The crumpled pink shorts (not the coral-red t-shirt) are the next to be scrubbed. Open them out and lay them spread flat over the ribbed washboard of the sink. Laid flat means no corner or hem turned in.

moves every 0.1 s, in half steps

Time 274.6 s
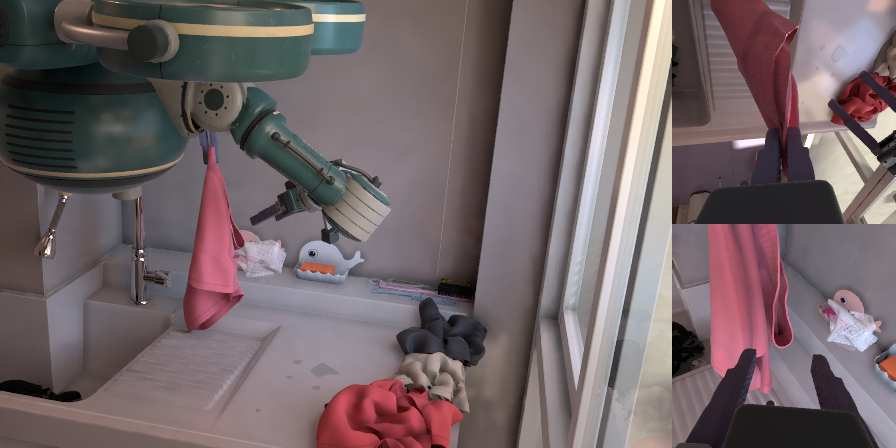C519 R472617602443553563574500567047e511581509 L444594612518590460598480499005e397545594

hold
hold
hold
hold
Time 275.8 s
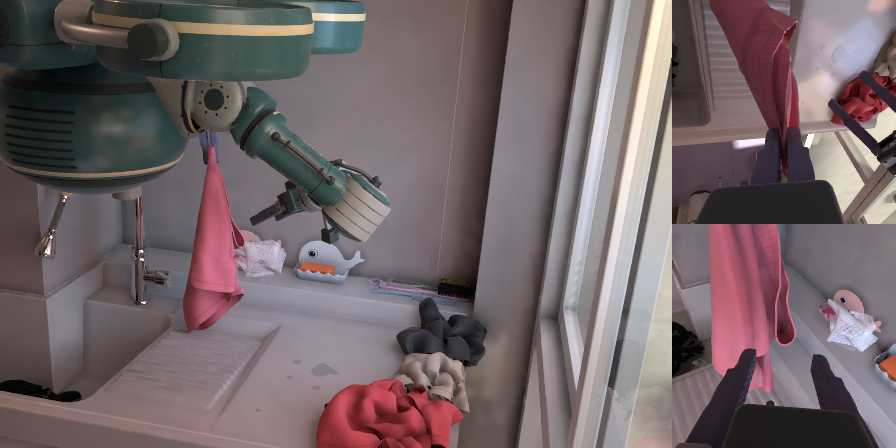C519 R472617602443553563574500567047e511581509 L444594612518590460598480499005e397545594

R491512514503498503495
R483522523506498507500
R475532531508496507490
R467540541511494511500
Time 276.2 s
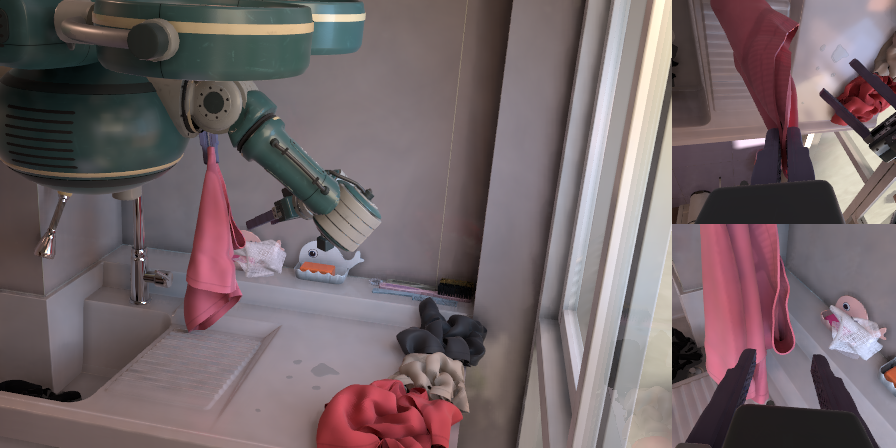C519 R469622606440548564573500569045e507587513 L444594612518590460598480499005e398545594

R464542544513494511489
R461544545511494511500
R462540543510496508500
R464532540506498507500
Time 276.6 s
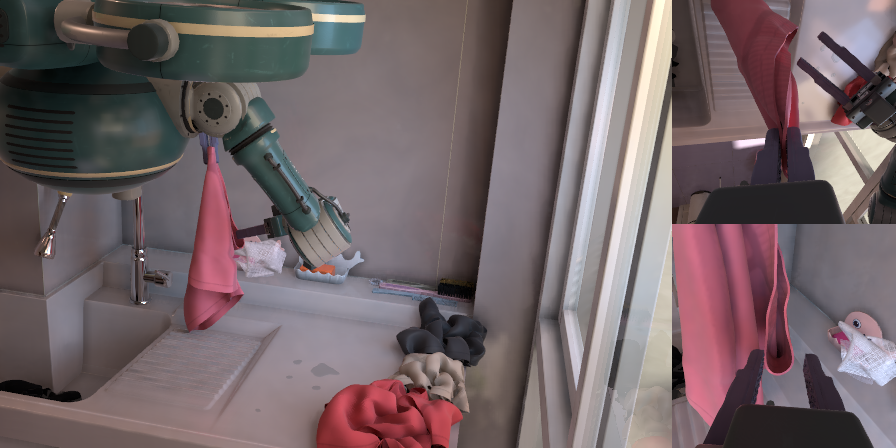C519 R461630615434538564570500572034e497597522 L444594612518590460598480499005e398545594

R467528537503500503500
R471522532502500501500
R475516527
R480510518
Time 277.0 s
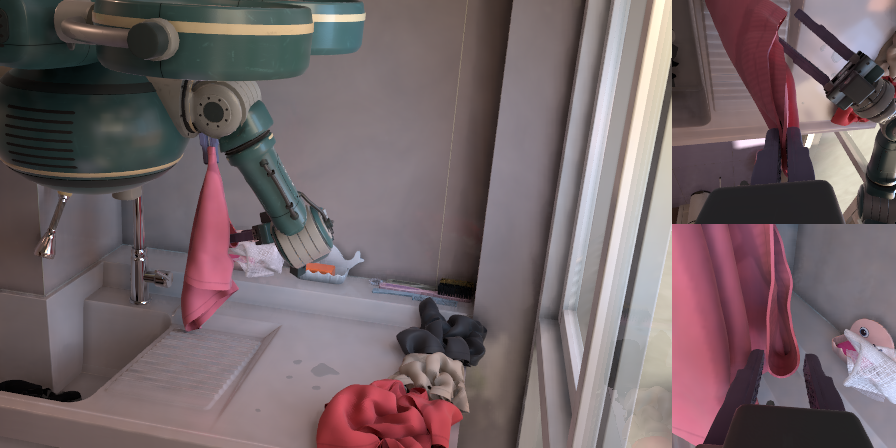C519 R455635621433536565569500572034e491600529 L444594612518590460598480499005e398545594

R489506513
hold
R499502502500500500497
hold
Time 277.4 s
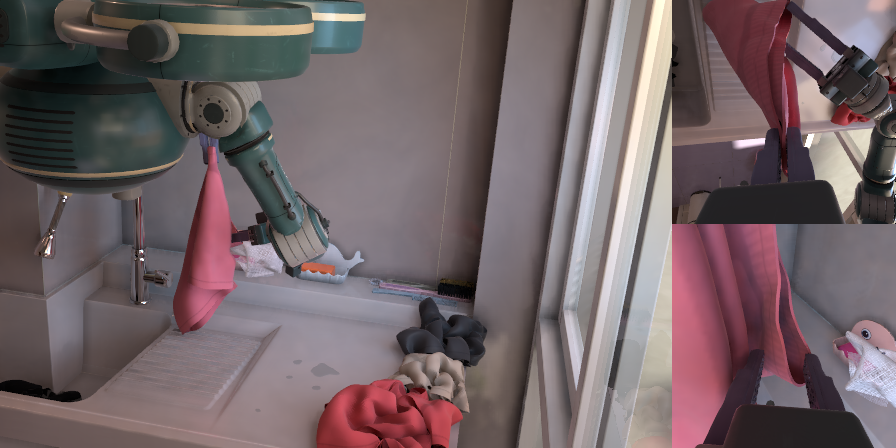C519 R453635623433536565569500572034e490600531 L444594612518590460598480499005e398545594

hold
R500500500500500500496
hold
R500500500500500500503
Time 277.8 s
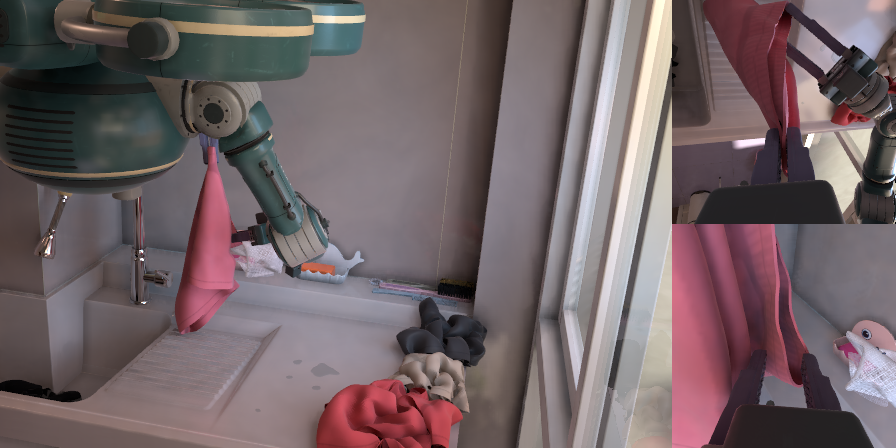C519 R453636623433536565569500572030e490600531 L444594612518590460598480499005e398545594

hold
hold
R500500500500500500490
R500500500500500500490
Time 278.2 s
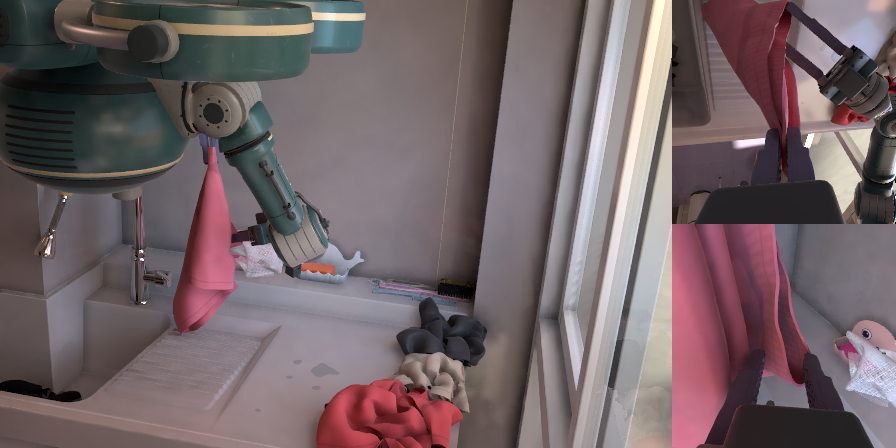C519 R453636623433536565569500572033e490600531 L444594612518590460598480499005e398545594

R500500500500500500490
hold
hold
R500500500500500500490
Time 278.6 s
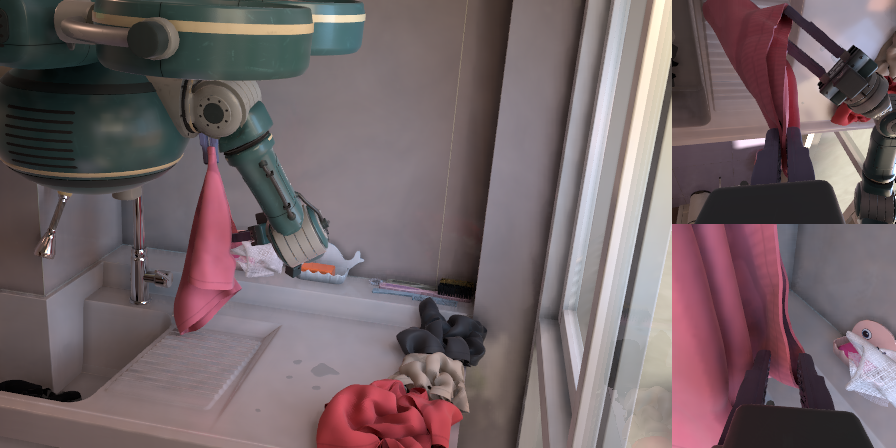C519 R453636623433536565569500572023e490600531 L444594612518590460598480499005e398545594

R500500500500500500490
R499500502500500500490
R499500502500500500490
R500500500500500500493
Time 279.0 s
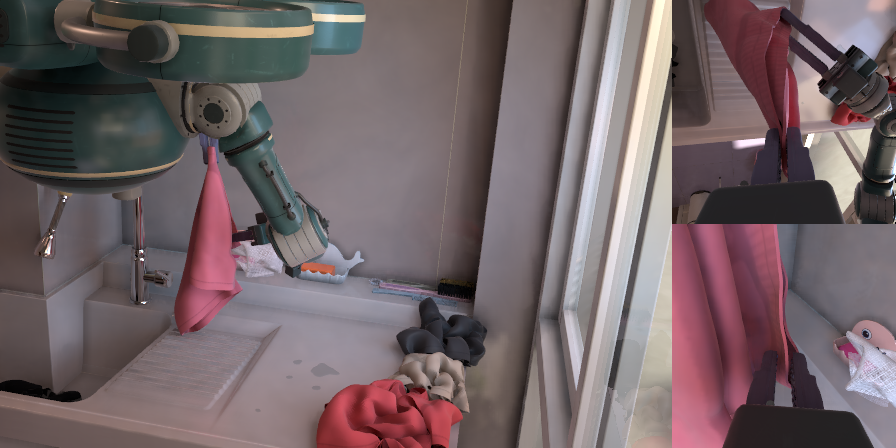C519 R453636623433536565569500572011e490600531 L444594612518590460598480499005e398545594

R500500500500500500494
hold
hold
hold
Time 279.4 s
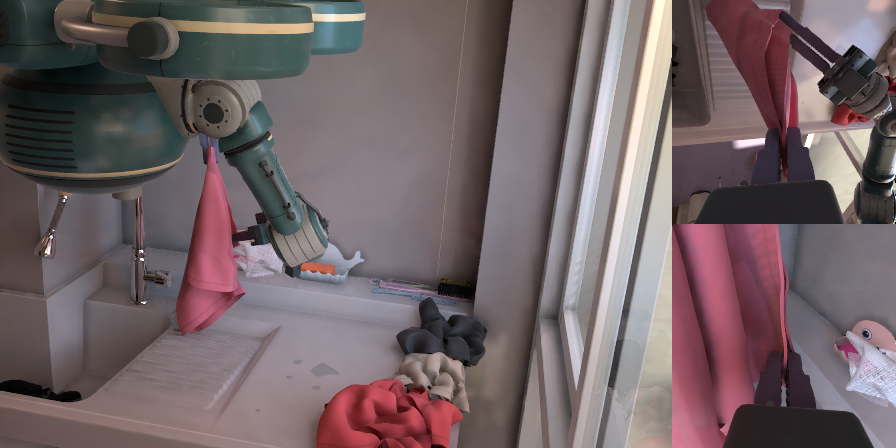C519 R453636623433536565569500572003e490600531 L444594612518590460598480499005e398545594

hold
hold
hold
hold
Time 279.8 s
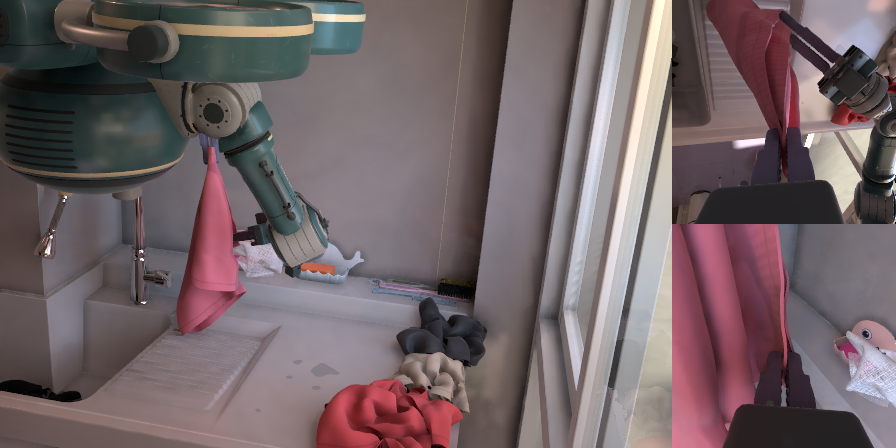C519 R453636623433536565569500572003e490600531 L444594612518590460598480499005e398545594

hold
hold
hold
hold
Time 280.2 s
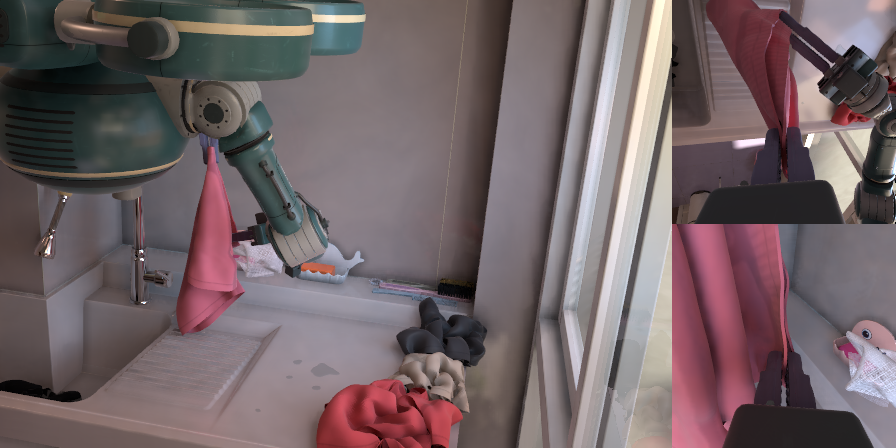C519 R453636623433536565569500572003e490600531 L444594612518590460598480499005e398545594

hold
hold
hold
hold
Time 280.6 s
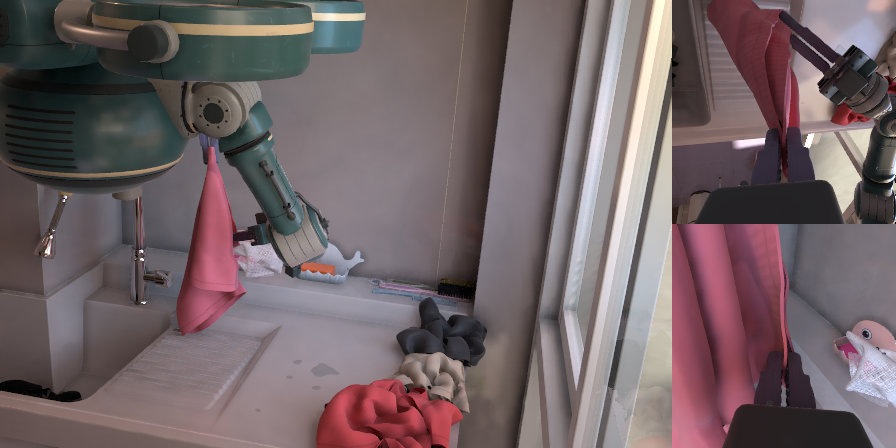C519 R453636623433536565569500572003e490600531 L444594612518590460598480499005e398545594

hold
hold
hold
hold
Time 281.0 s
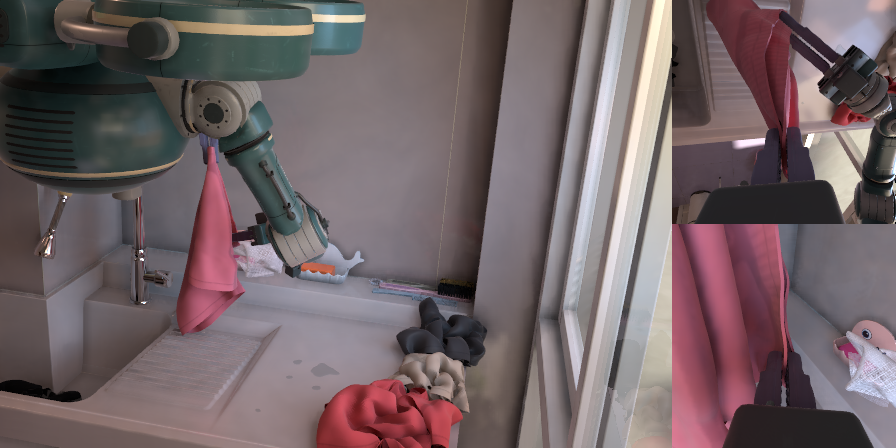C519 R453636623433536565569500572003e490600531 L444594612518590460598480499005e398545594

hold
hold
hold
hold
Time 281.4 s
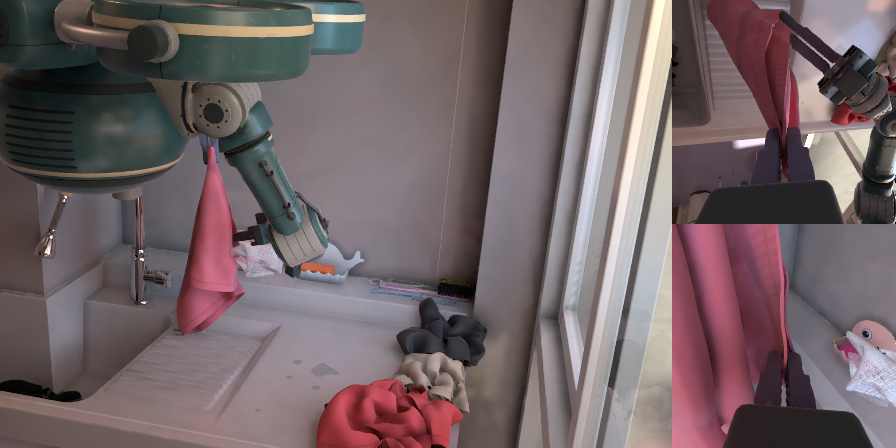C519 R453636623433536565569500572003e490600531 L444594612518590460598480499005e398545594

hold
hold
hold
hold
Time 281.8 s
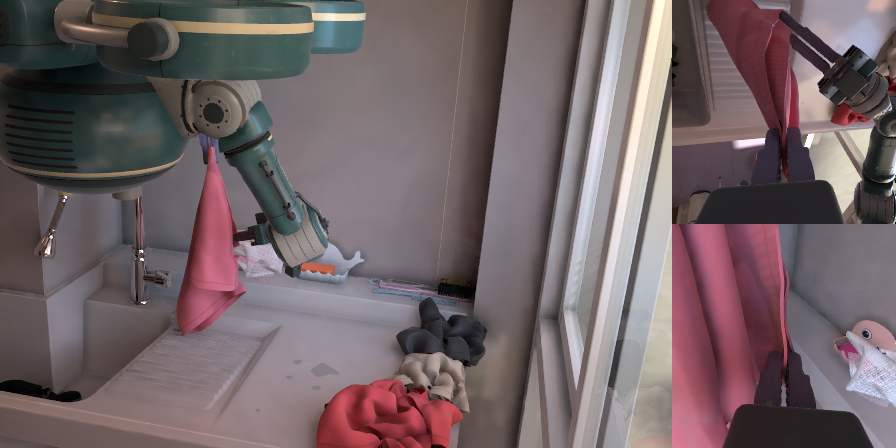C519 R453636623433536565569500572003e490600531 L444594612518590460598480499005e398545594

hold
hold
hold
hold
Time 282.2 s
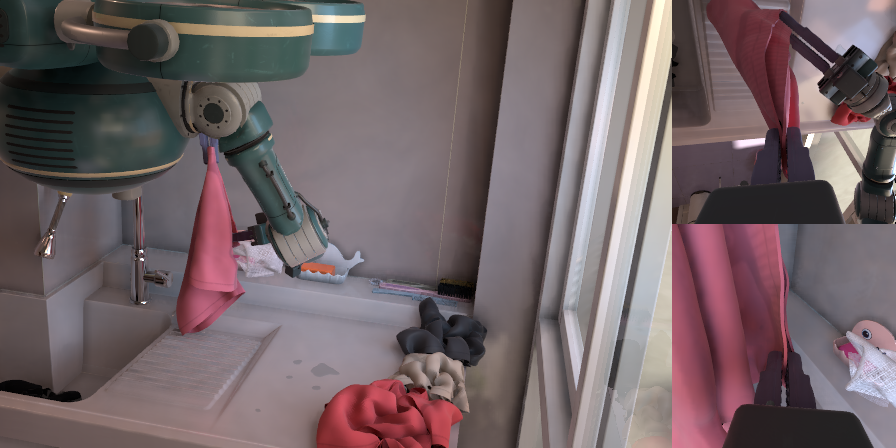C519 R453636623433536565569500572003e490600531 L444594612518590460598480499005e398545594

hold
hold
hold
hold
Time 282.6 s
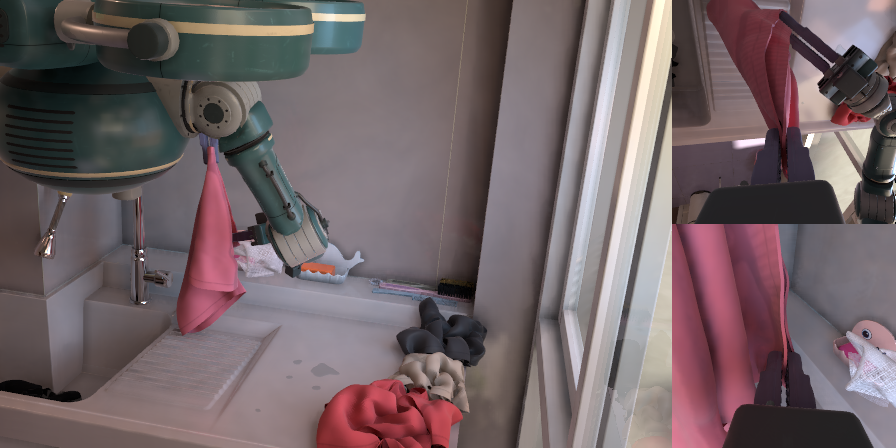C519 R453636623433536565569500572003e490600531 L444594612518590460598480499005e398545594

hold
hold
hold
hold
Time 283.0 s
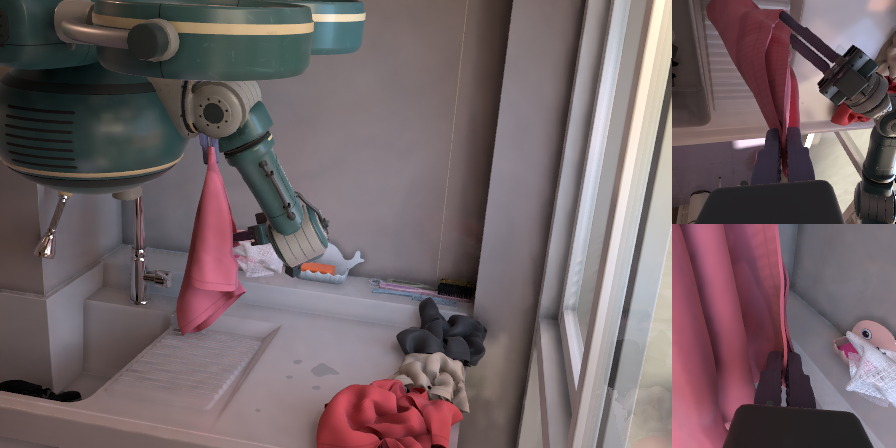C519 R453636623433536565569500572003e490600531 L444594612518590460598480499005e398545594

hold
hold
hold
hold
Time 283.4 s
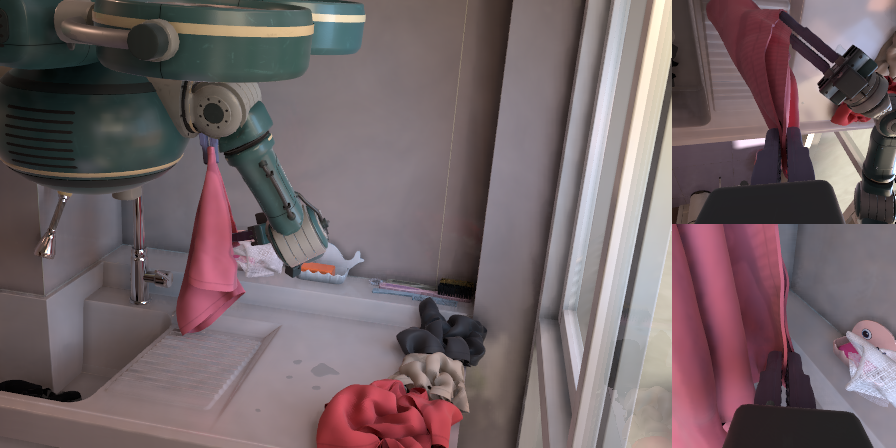C519 R453636623433536565569500572003e490600531 L444594612518590460598480499005e398545594

hold
hold
R500498500500500500496
hold
